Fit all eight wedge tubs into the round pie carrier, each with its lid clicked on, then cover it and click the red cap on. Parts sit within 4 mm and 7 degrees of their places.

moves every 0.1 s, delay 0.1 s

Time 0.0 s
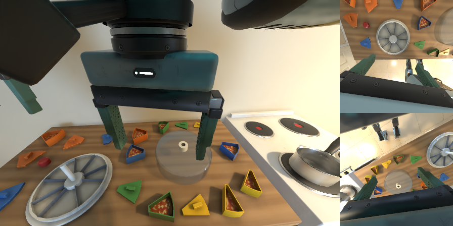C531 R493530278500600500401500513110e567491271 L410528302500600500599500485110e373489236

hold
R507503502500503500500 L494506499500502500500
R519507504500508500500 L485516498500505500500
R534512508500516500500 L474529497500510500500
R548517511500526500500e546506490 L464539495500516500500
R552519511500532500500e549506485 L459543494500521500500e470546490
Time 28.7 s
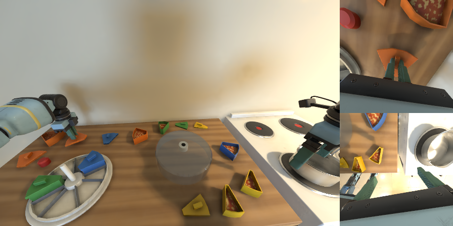C531 R596568302500600500594500533110e633521235 L368605362500600501484499599011e376551285

L561479505500501500500
L564483506
L566486505e518495515
L567490505500501500500e521495516
L567493505e525496518
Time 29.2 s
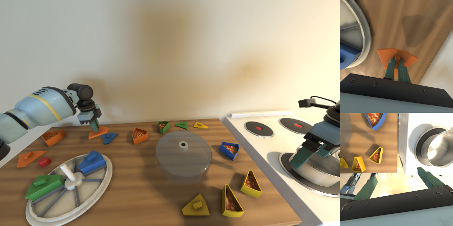C531 R596568302500600500594500533110e633521235 L401595365500600501485499599011e381548290

L566496505500501499500
L564496505500501499500
L551499503
L536500502
L518500501
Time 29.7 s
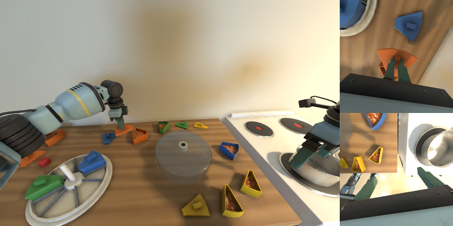C531 R596568302500600500594500533110e633521235 L433593368500600500487500599011e395547300

L505501501
hold
L500500500
L502500500
L511501501
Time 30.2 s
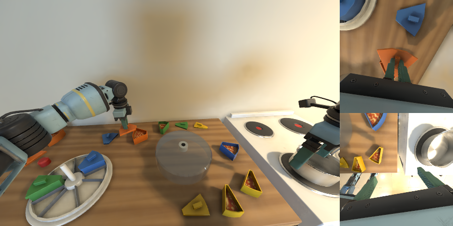C531 R596568302500600500594500533110e633521235 L436593368500600500487500599011e399547301

L522503502
L530507503e520499508
L532510503
L522513502
L510515501
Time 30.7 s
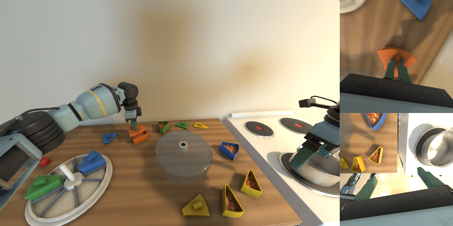C531 R596568302500600500594500533110e633521235 L449596369500600500487500599011e407547304

L502513500
L500509500
L500507500
L500508500
L500509500
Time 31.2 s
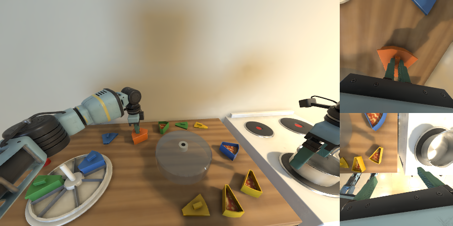C531 R596568302500600500594500533110e633521235 L450602370500600500487500599011e409550305

L500509500
L500513500
L500516500
L500516500
hold
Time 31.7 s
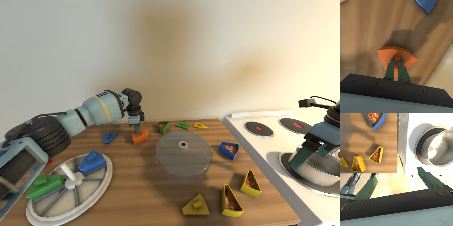C531 R596568302500600501594500533110e633521236 L450603370500600501487499599011e409551306

hold
L500507500
L499498500
L494488499500501500500
L486477497500503500500
L471470491500505500500e475484491
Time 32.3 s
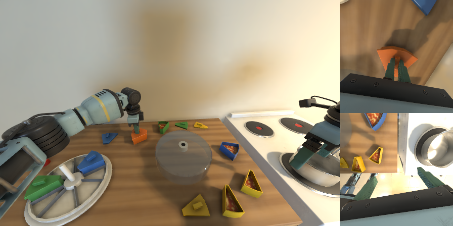C531 R596568302500600500594500533110e633521235 L449601369500600500487500599011e407550304

L456470486500508500500e463484486
L449473482500511500500e456488479
L447478476499512500500e455493475
L448480472499513500500e455494470
L449485468499515500500e457496468
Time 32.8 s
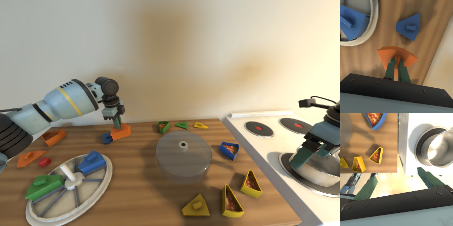C531 R596568302500600500594500533110e633521235 L427587361500600501504499600011e388544295

L450489464500515500500e457498463
L452493461500515500500e459500458
L454496457499514500500
L458499454499513500500
L462503452499512500500
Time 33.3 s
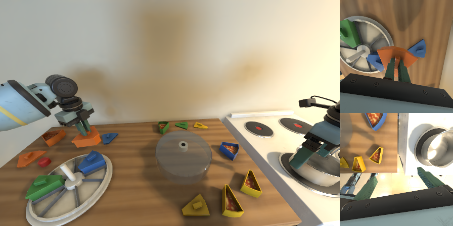C531 R596568302500600501594500533110e633521235 L401582340501600501531499595011e365544274

L466505452499510500500
L474505461499507500500
L482503473500504500500
L491502487
L497501496
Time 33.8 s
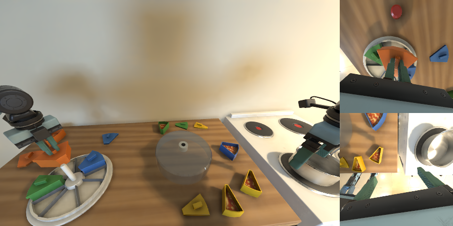C531 R596568302500600500594500533110e633521235 L385584318501600501546499589011e354544249

hold
hold
L500510499
L501521499
L500527499
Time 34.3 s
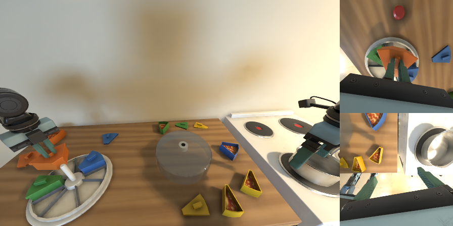C531 R596568302500600500594500533110e633521235 L384586317501600500546499589011e353544248

L500528500
L500523499
L500515500
L501511500
L500510500
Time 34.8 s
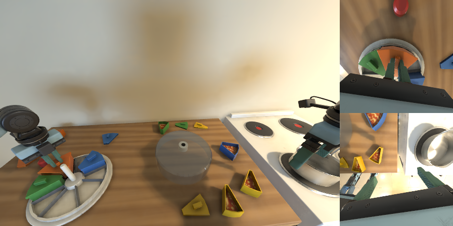C531 R596568302500600500594500533110e633521235 L384599317501600501546499589011e353546246

L500506500
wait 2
L500500500
L500499500
hold
L500499500500500501520
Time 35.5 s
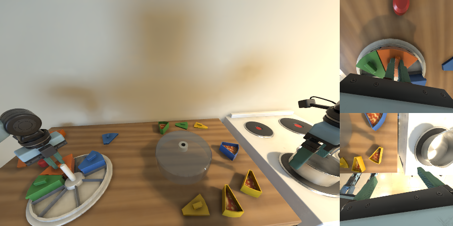C531 R596568302500600500594500533110e633521235 L384601316501600500546499589011e353546246

hold
hold
hold
hold
hold
R512502503500511500500 L500490500500501500500
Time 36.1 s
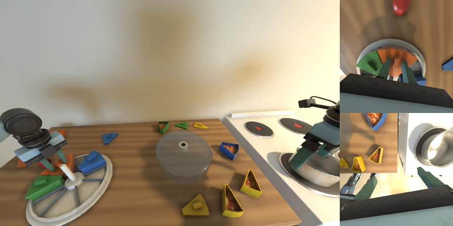C531 R596568302500600500594500533110e633521235 L384601316500600500546500589031e353546246

R524503506500524500500 L503479501500502500500
R530504508500532500500 L515473503500509500500
R530504508501537500500 L528472507500519500500
R528504507501539500500e501500497 L536472509499528500500
R525504507500540500460 L540472510499534500500e512496532
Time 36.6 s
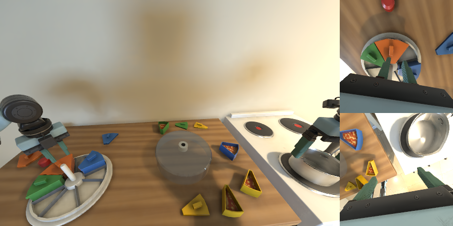C531 R609570306500600501598500481110e634523234 L392589319500600501563499578031e354545251

R523503506500540499460 L540473510500536500500e515492533
R522503505500540499460 L538473510500537500500
R522502505501539499500 L539472509499537500500
R522503506501539500500 L540472509499534500500
R521503506501540500500 L535478509500525500500
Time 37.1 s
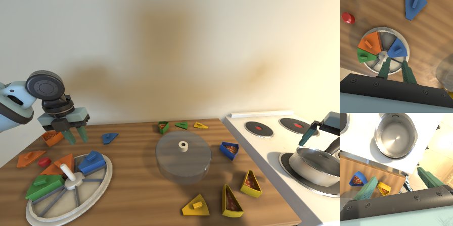C531 R622571309500600500559500419110e634523234 L414573324500600500598500520031e362542269

R521503506500540500460 L527486507500515499500
R521503505500539499460 L514493503500507499500
R521503505500539499460 L504498501
R522503506501540500470
R524503507501540500500
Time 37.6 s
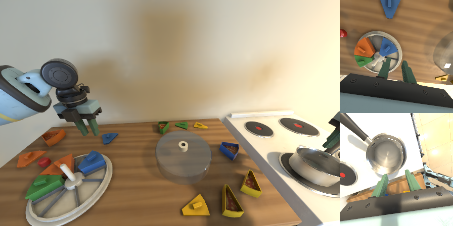C531 R633573312500600500487500401040e634524236 L423568326501600500600499499031e369540279

R527503507500540499500
R528503507500538499500
R528503507501533499500
R526502507501526499500
R516501504500515500500
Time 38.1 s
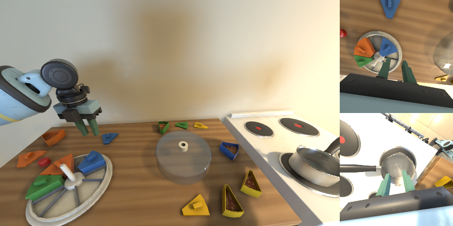C531 R648575316500600500427500432031e632525241 L423568326501600500600499500031e369540278

hold
R500500500
hold
hold
B501503504
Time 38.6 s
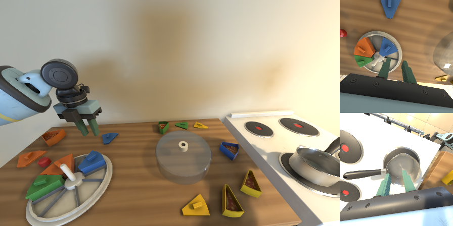C531 R651575317500600499421500438031e631525244 L423568326501600500600499500031e369540278

B504508512
B506514521
B509520529
B511526536
B512530542
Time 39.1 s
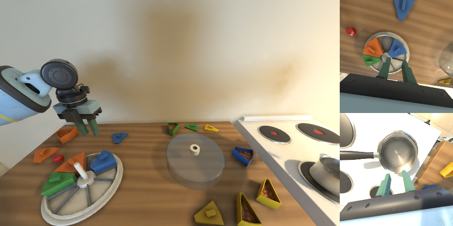C531 R650575317500600500422500438031e632525241 L423568326501600500600499500031e371540279

B513532547
B513534550
B514536552
B514537552
B514535551
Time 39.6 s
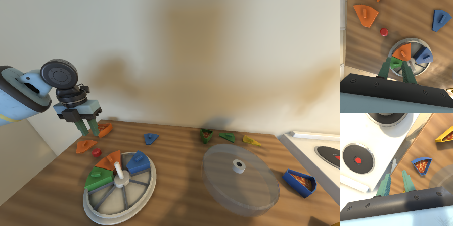C531 R650575317500600499422499438031e633525240 L423568326501600500600499500031e372540280

B513533548
B512530544
B511526539
B509522532
B507517525
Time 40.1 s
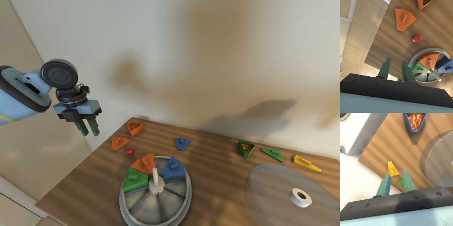C531 R651575317500600499422500438031e633525241 L423568326501600500600499500031e372540279

B505511517
B503506508
hold
hold
hold
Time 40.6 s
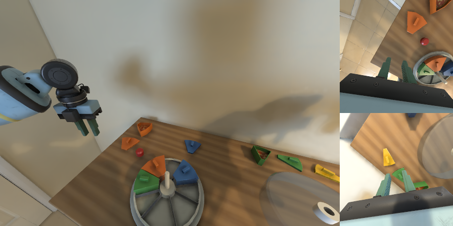C531 R651575317500600499422500438031e631525244 L423568326501600500600499500031e369540278

hold
hold
R506514501
R513529501
R521545502
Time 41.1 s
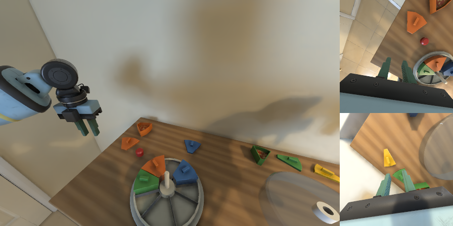C531 R652579318500600499421500438031e631526244 L423568326501600500600499500031e369540279

R524552503
R520547502
R512534501
R505518500
hold
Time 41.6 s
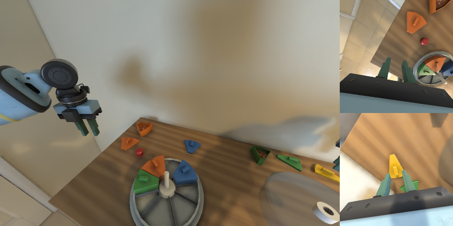C531 R662601319500600499421499438031e630537249 L423568326501600500600499500031e369540278

hold
hold
R499508504
R498517506
R499522505
R500522502
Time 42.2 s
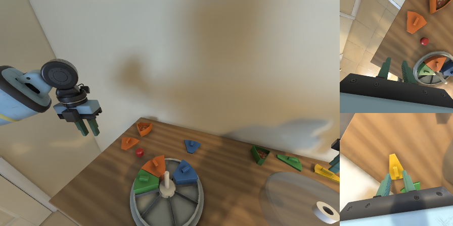C531 R661605320500600499421500438031e629539251 L423568326501600500600499500031e369540278

R500518500
R500511500
R499505500
hold
hold
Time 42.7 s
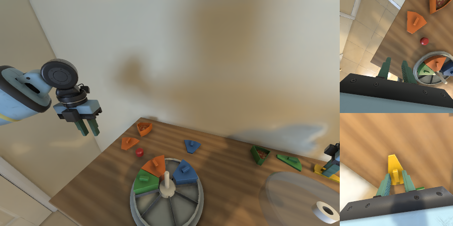C531 R661612321500600500421500438031e629543253 L423568327501600500600499500031e369540279

R500504500499500500469
hold
hold
hold
hold
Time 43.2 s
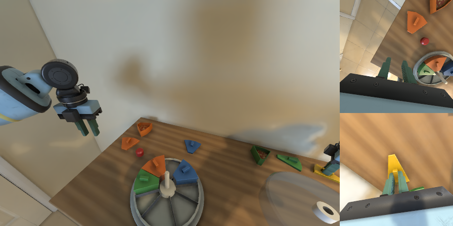C531 R661612321500600499421499438011e629543253 L423568327501600500600499500031e369540279

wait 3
R501495499500499500500
R499485495500497500500
R494473482500492500500
R490467468500486500500e520477454
R487467456500480500500e522485444
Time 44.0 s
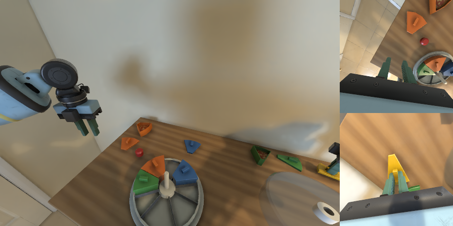C531 R660606317500600499425500434011e632539247 L423568326501600500600499500031e369540278

R484471451499475501500e520497439
R483475448499471501500e514508440
R482479446499468501500e510516442
R481483444499466501500
R480488443498464501500
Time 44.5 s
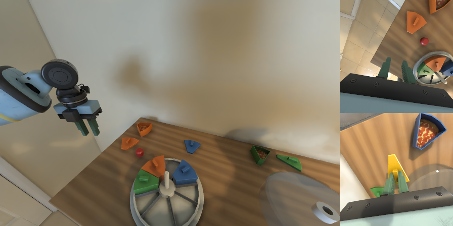C531 R652591291501600501465501407011e641539215 L423568327501600500600499500031e369540278

R481492442498464501500
R481497442499465501500
R481502442499467501500
R481506441499469501500e482516446
R481510442499472501500e477502442 Le500499500
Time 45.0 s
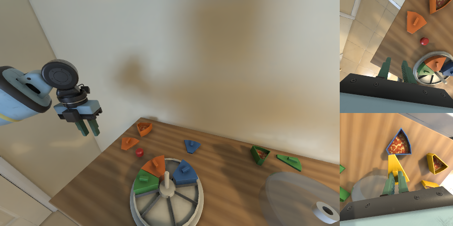C531 R642588260501600501528500404011e638555186 L423568327501600500600499500031e369540278

R482512446499477501500e473490443
R486510457499484500500e475488455
R491507470499491500500e481489470
R496504485499496501500e490494485
hold
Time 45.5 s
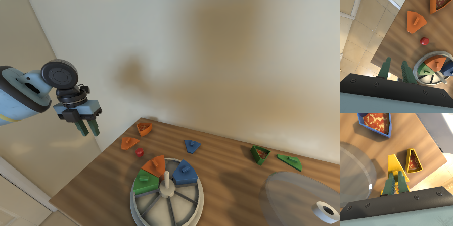C531 R634593235501600500561499421011e626552160 L423568326501600500600499500031e369540278

R500501500500500500500
hold
hold
hold
hold
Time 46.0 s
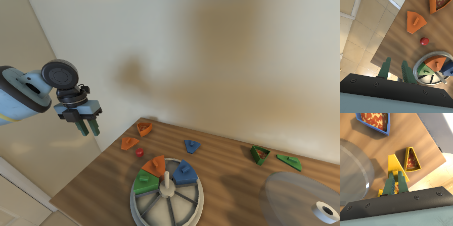C531 R634593234501600500562500421011e625551158 L423568327501600500600499500031e369540278

R501500500
hold
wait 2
R508502492
R516505484e490494487
R521507478e487489484
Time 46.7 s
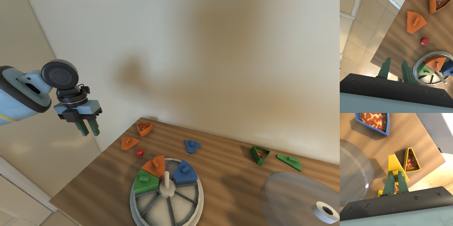C531 R635594232501600500562499421011e625551157 L423568327501600500600499500031e369540278

R521509478
R514513485
R507515493
R503512498
R500509499
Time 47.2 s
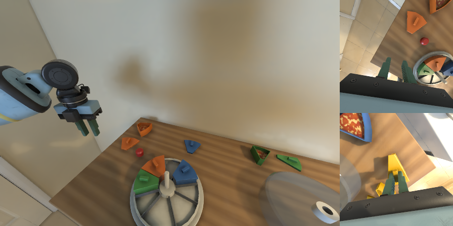C531 R644600224500600500562500421011e619548151 L423568327501600500600499500031e369540278

R499508500
R500508500
R500508500
R500510500e500503500
R500513500e501506502
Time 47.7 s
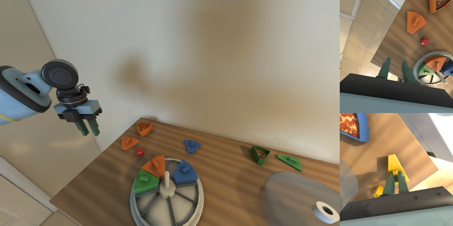C531 R644603224501600501562500421011e619548151 L423568327501600500600499500031e369540278

R500516500e501504502
hold
hold
hold
R500507500
